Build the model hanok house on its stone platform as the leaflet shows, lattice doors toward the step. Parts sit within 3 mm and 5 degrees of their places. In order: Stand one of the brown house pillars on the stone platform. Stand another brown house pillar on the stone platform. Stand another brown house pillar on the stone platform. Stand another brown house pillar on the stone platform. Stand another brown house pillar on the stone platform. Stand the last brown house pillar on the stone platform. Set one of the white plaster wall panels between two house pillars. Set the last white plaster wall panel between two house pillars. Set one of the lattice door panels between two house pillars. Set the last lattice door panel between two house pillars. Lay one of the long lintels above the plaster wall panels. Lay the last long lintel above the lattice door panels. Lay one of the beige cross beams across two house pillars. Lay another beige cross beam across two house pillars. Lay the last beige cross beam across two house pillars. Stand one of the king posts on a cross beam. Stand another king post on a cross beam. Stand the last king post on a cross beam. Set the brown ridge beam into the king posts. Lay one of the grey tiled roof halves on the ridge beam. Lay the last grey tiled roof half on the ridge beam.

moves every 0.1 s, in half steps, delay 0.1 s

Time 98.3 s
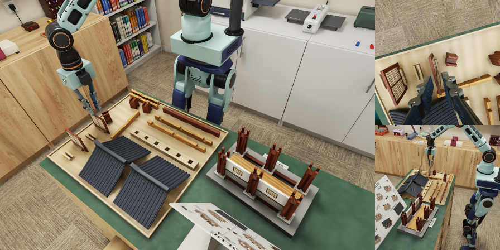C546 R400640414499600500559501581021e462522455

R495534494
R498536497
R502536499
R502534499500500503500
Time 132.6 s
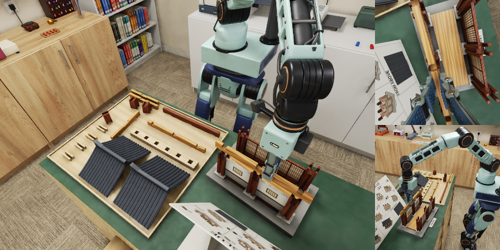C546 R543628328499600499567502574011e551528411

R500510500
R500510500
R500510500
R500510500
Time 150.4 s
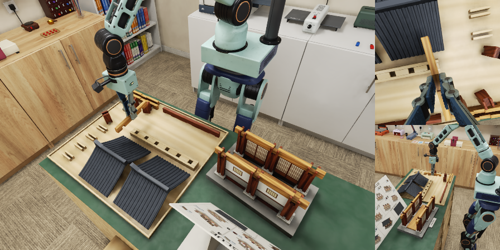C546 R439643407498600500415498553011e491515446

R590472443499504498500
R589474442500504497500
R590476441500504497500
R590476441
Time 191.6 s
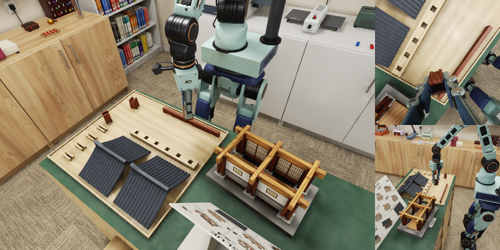C546 R493632393499600500478499598025e527501446

R576480428500484500500
R575480430500484500500
R575480430499484498500
R574482428499484498500
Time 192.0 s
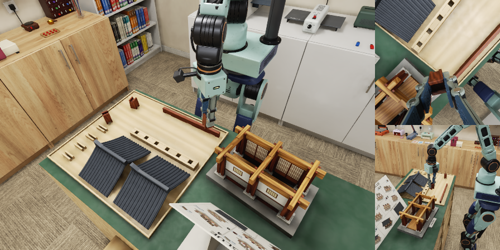C546 R509627377498600501467499594025e532502442

R574482428499484498500
R575484430500484500500
R575484430500484500500
R576486428497482500500
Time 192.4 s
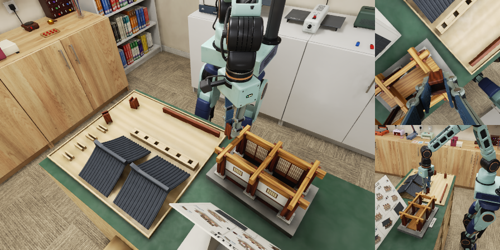C546 R526623362498600501455499589025e537506435

R576488428497482500500
R575490430499482498500
R575492427499482498500
R575496427499482498500
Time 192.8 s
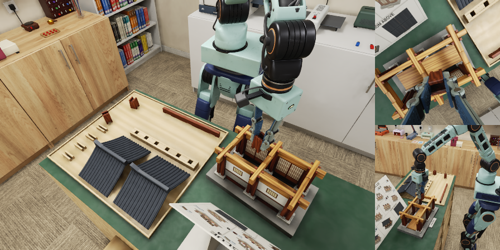C546 R543620346498600500444499583025e542512425

R576500428499480498500
R573508431498480501500
R567514436497480500500
R549524452497484500500
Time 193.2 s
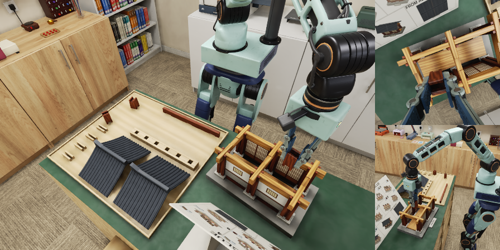C546 R559620331498600500432499573025e548524414

R529530471499490498500
R513522488
hold
hold
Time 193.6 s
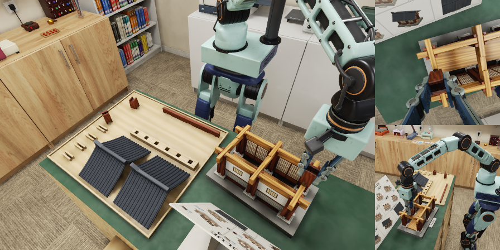C546 R567625324498600500426499567025e552533407

hold
hold
R500502500
R500504500499498498500
R500506500
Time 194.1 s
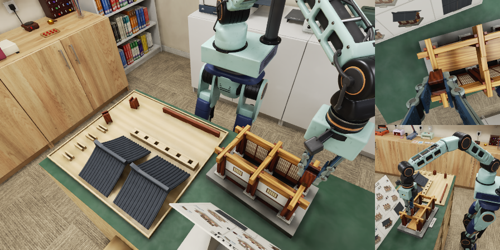C546 R567625324499600500426499568025e551533407

R500506500
R501508502
R501510502
R500510500
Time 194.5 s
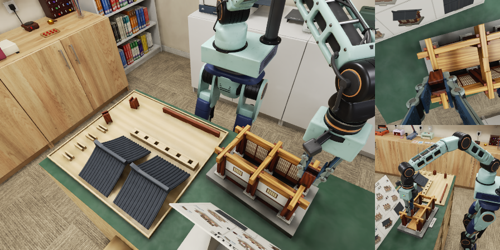C546 R567627324500600499426500567025e551533407

R500510500
R500508500
R500508500
R500508500
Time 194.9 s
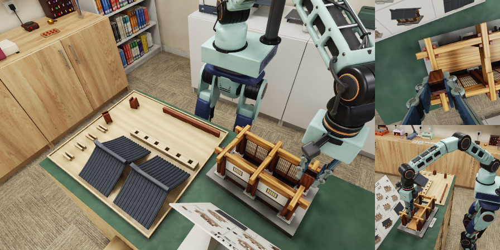C546 R567629324499600499426500567025e551533407

R500508500
R500506500
hold
hold
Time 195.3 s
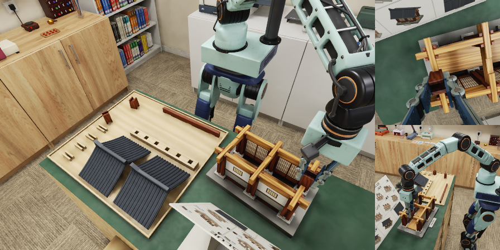C546 R567630324500600499426500567025e551534407

R500504500501500502517
hold
R500502500500500500500
hold
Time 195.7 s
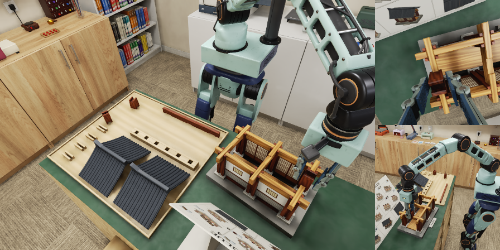C546 R567630324499600500426499567042e552534406

hold
hold
R500474500
R500448500
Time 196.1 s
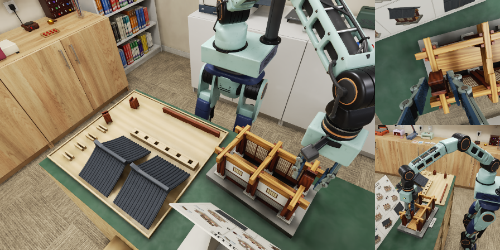C546 R567630324499600500426500567042e551534407

R494440505
R485452514500504500500
R467468529500512500500
R449478545500518500500
